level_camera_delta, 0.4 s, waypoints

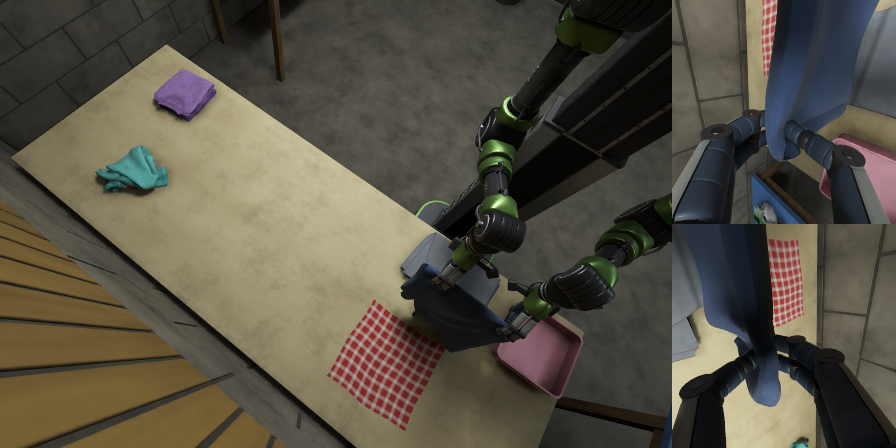R 337 824 149, -39 76 -51, -46 -64 -61, 3, tips 0 -26 144, 12 -6 144, -12 -6 144. L 503 836 39, -39 76 -52, 46 64 61, 3, tips 0 7 143, 12 -12 146, -12 -13 146. Base. Camera 1113, 8 93 35, 100 -8 0

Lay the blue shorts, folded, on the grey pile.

R550621564506500495497t500518494i500488493m500489492 L550621564506500496497t500481489i500517492m500516493 B500500500
